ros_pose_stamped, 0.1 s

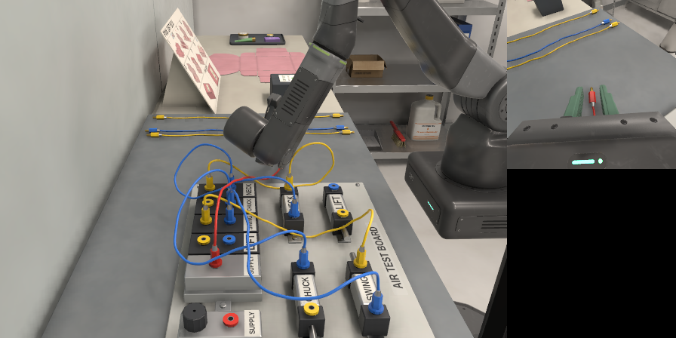R 480 -98 42, -36 -73 -57, -90 44 0, 27. Base. Camera 571 898 524, -2 -88 -47, -100 2 0
pose: {position: {x: 0.4804, y: -0.0977, z: 0.0416}, orientation: {x: 0.468, y: -0.753, z: 0.243, w: 0.393}}
gripper: {position: 0.0275}
base: {forward: 0.0000, left: 0.0000, turn_left: 0.000}

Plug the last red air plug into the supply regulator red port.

pose: {position: {x: 0.4808, y: -0.0980, z: 0.0238}, orientation: {x: 0.471, y: -0.751, z: 0.245, w: 0.393}}
base: {forward: -0.0002, left: -0.0001, turn_left: 0.000}
